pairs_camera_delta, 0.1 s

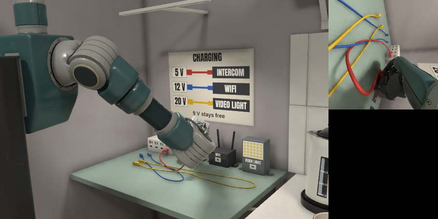R 106 197 1382, 37 67 65, -81 -11 58, 1, tips 18 35 106, 19 57 108, 6 45 63, -10 43 56, -22 42 51. Base. Camera 455, -5 -98 -17

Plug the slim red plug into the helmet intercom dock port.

position x=+7 y=-3 z=+4 rotation rx=+0.2 ry=-0.5 rz=+0.1 grip=-1 thumb thumb_x=+0 thumb_y=+17 thumb_z=-10 index index_x=+4 index_y=-19 index_z=-13 middle middle_x=+0 middle_y=-1 middle_z=+1 ring ring_x=+0 ring_y=+0 ring_z=+0 little little_x=+1 little_y=-1 little_z=+1 | base forward=+0 left=+0 turn_left=+0.0
